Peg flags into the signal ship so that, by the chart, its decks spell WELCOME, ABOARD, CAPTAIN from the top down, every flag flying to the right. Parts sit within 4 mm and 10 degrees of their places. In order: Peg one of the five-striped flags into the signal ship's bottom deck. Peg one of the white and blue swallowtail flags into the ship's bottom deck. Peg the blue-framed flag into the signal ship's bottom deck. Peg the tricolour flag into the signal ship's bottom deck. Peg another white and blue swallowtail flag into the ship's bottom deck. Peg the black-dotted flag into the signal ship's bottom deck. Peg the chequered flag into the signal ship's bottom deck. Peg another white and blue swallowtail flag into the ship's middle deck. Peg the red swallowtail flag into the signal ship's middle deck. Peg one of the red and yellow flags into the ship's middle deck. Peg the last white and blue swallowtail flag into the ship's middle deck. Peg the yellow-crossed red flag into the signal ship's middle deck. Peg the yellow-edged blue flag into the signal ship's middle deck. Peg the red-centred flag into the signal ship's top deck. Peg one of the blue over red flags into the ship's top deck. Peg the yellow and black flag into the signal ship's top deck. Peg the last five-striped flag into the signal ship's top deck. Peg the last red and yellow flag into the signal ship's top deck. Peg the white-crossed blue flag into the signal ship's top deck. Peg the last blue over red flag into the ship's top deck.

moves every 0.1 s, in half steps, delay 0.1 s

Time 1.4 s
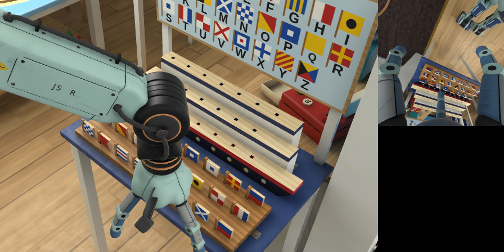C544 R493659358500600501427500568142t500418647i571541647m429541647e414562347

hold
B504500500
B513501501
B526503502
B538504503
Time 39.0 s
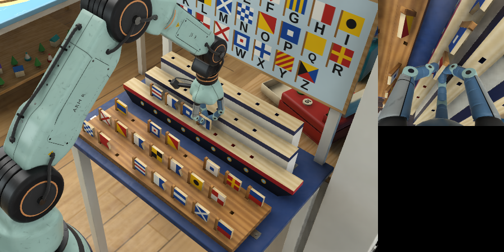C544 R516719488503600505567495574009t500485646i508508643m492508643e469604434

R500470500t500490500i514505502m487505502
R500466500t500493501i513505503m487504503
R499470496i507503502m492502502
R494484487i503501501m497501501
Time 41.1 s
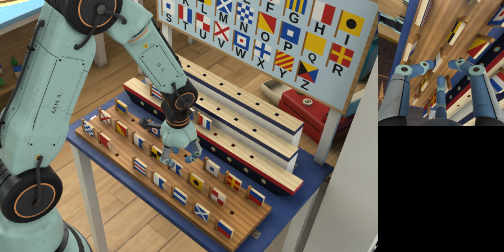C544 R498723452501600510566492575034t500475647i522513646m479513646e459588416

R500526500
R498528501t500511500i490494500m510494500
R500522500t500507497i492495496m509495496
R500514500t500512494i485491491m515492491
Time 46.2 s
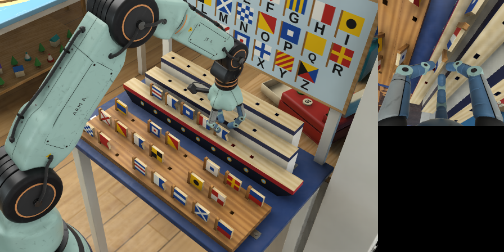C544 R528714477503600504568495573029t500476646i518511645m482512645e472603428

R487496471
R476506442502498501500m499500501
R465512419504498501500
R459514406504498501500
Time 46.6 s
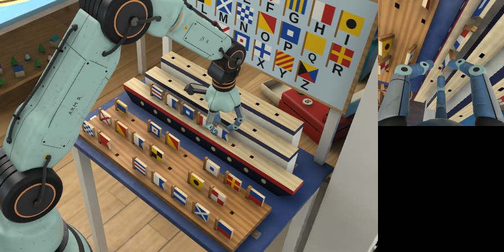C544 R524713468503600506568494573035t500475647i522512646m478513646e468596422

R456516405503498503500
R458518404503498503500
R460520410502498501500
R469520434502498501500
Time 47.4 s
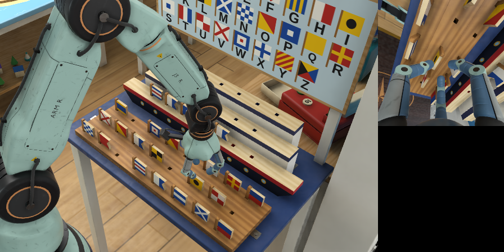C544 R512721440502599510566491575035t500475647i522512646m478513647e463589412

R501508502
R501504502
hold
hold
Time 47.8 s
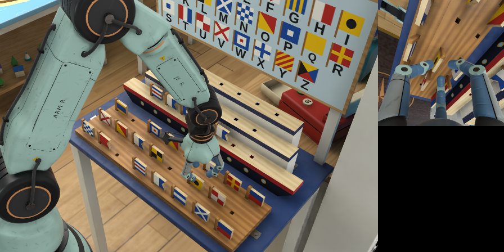C544 R512723440501599510566492575035t500475647i522512646m478513647e465590412

hold
R499512498t500512500i491495501m511494500
R499526498
R500528500t500511500i489494500m510494500
R501522502t500506497i492496496m508495496
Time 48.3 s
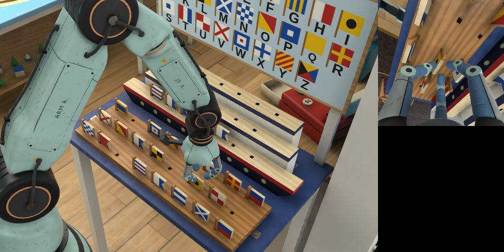C544 R512727439501600510566492575016t500485647i515509647m486508647e468592414

R500514500t500512494i486492491m514491491
R500508500t500515491i484490488m517489487
R501506502t500516491i485489489m516489488
Rt500518490i485488489m516487488
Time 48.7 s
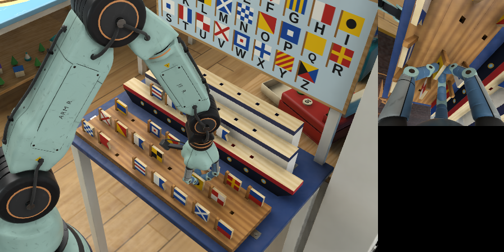C544 R511729439501600510566492575005t500487646i506507643m494507644e469593415

Rt500519490i484487488m516486487
R502500501t500519489
R502490499i484486487
R502478499
R502460499
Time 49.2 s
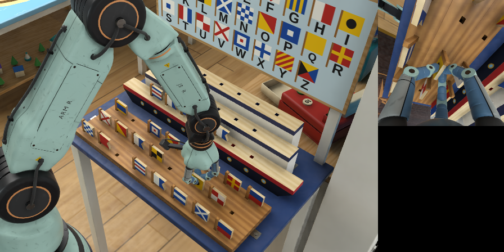C544 R511728439501600510566492575004t500488645i506506643m495506643e469593414

R502448501
R511442509i485487488m515486487
R523442520498500501500
R544450541
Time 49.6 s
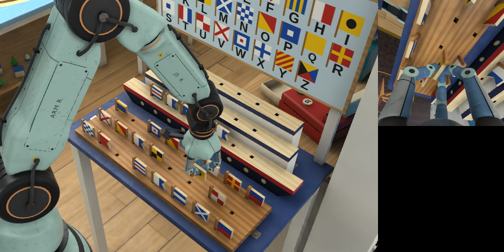C544 R512718440502599510566491575003t500488645i506506643m494506643e462588411

R564462560496500499500i486487489m515486488
R575476569496502499500
R576490571496502499500
R573502568497502497500i487487489m514486488
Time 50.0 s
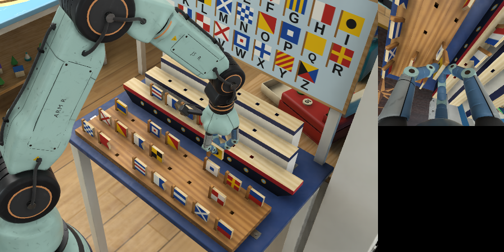C544 R527709454501600507567494574003t500488645i506506643m494506643e469594417

R567508563497502497500
R550510547
R532512530t500519489i488487489m513485488
R514514512
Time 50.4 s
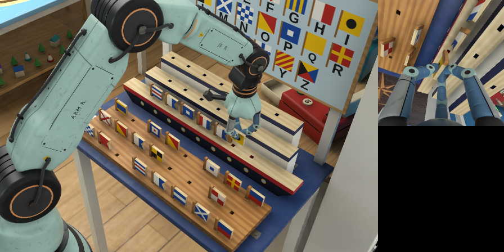C544 R540710465502600504567495574003t500487646i506506643m494506643e477603423

R503512503
R500510500
R500508500t500518490i485489488m517488487
R500506500
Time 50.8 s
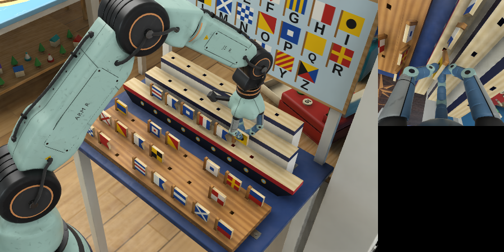C544 R541713466502600505567495574003t500487646i506505643m494505643e478604424

hold
hold
hold
R500502500
R498506501499498498500
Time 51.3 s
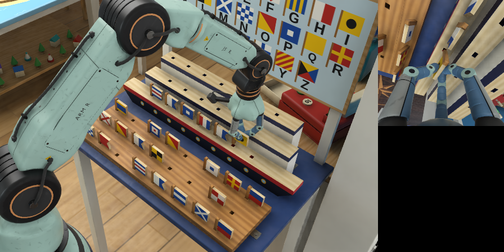C544 R541714466503600505567495574003t500487646i506506643m494506643e478604424

R498510501
R500512500
R500512500
R501510502m516488488
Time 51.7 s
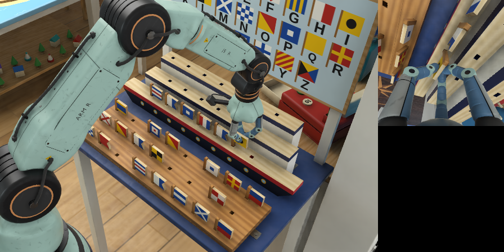C544 R541716466503600504567494574003t500487646i506506643m494506643e478605425

R501510502
R502512501
R502512501
R500512500
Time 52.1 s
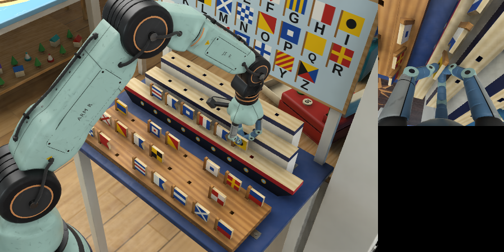C544 R541718467503600504567494574003t500487646i506506643m494506643e479606425

R500510500500498500500
R500506500
R500504500500500500500
hold
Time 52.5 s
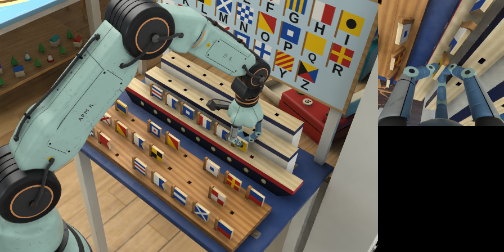C544 R541720467503600504566495575003t500487646i505506643m494506643e480607426

hold
Rt500509496i492494495m508494495
R498504501t500501500i499500500m501500500
R498502499t500498500i502501500m498501500
R498496499t500496500i504502500m497502500
R498482501t500489500i511504501m489505501
R500470500t500490500i514505502m485506501
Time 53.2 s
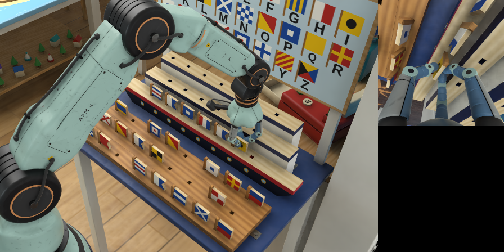C544 R541719467503600504566495575009t500485646i508508643m492508644e480607426

R500466500i512504503m487504502
R498472499m494502501
R486480502m498500501
R468490506
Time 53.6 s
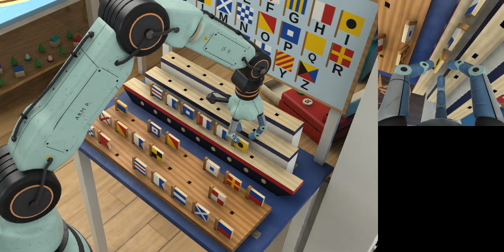C544 R540712467503600504566494575034t500475646i521512646m478513646e477603424

R439496512
R414500518
R400504520502500501500
R397508519
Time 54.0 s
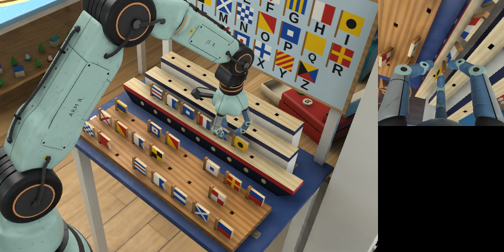C544 R528712469504600504566494575035t500475646i522513646m478513646e470598424

R395508520
R395508520501500502500
R393510520
R393510520503500503500
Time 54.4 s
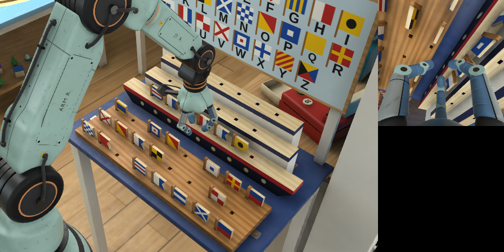C544 R505714473503600506566494575035t500475646i522513646m478513646e460592423

R396508521
R396510521
R398510521
R395510520502498501500
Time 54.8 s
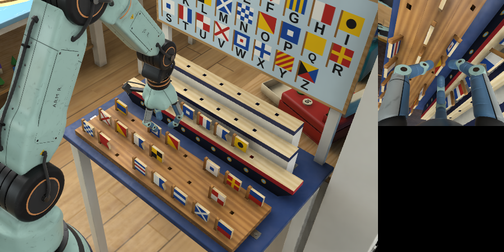C544 R482716478503600507566493575035t500475646i522513646m478513646e451589424

R395510520
R395510520503500503500
R396510521
R396510521
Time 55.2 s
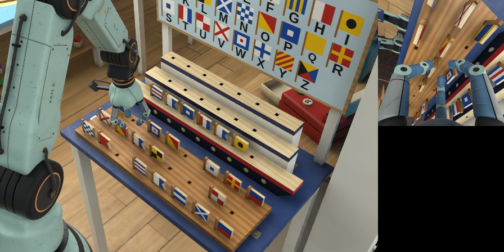C544 R459718482502600508566492575035t500475646i522513646m478513646e444588425

R398510521
R407510518502500501500
R429510513
R456510507
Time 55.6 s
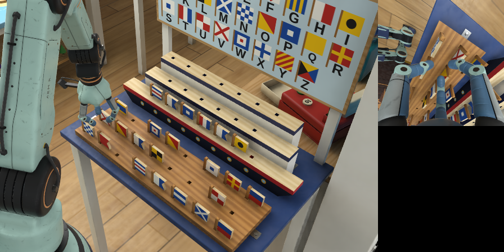C544 R437720487502600509566492575035t500475646i522513646m478513646e437588429

R480510504
R496508501
R500506500501500502500
R500506500
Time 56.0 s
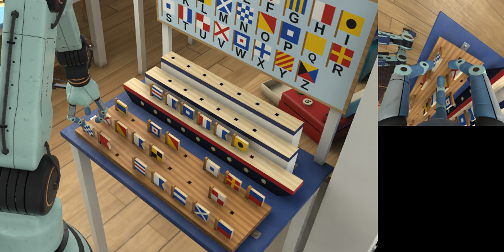C544 R431722488501600510566492575035t500475646i522513646m478513646e435589432

hold
hold
hold
R501514498t500511500i490494500m510495500
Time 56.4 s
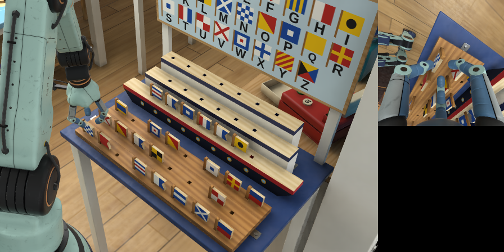C544 R431723488501600510566492574035t500475646i522513646m478513646e435590432

R501528498
R502528499t500511500i490494500m510494500
R500520500t500504498i493496497m507496497
R500514500t500511494i485492491m514491491
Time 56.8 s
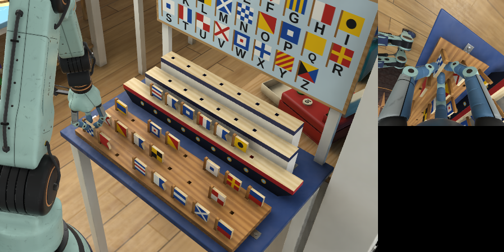C544 R431728488501600510566492574012t500486646i511507646m489507646e436592436

R501510502t500518489i479487484m521487484
Rt500519490i481487486
Rt500518490i485487488m515487488
Ri486487488
R501500502i486486488
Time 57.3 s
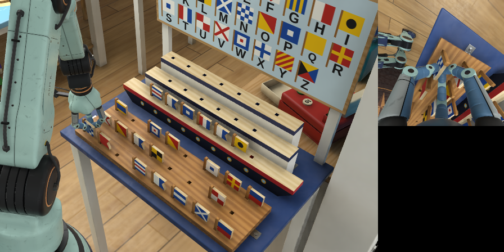C544 R431729488501600510566492575004t500488645i505506643m494506643e436593437

R501490502
R502478499i487486488m513486489
R502462499
R504452499
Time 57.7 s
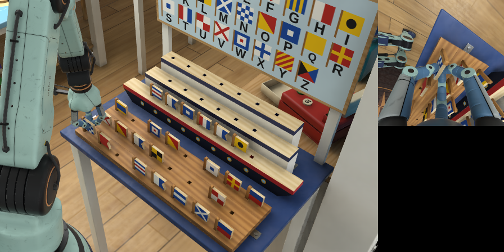C544 R431726487501600510566492575003t500487645i506505643m494506643e436592435

R513448496t500519489i487486489m512486489
R531452493
R562460485
R587470477498500501500
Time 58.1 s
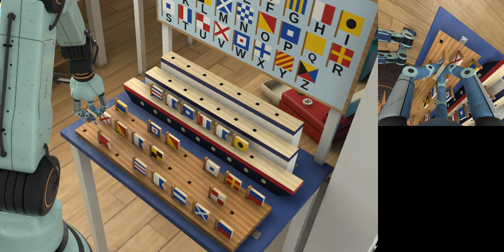C544 R436715486501599510566492575003t500487645i506505643m494505643e436586426

R601478473t500520488i488485489
R605482474498500499500i489485489m511486490
R606484472
R604484472
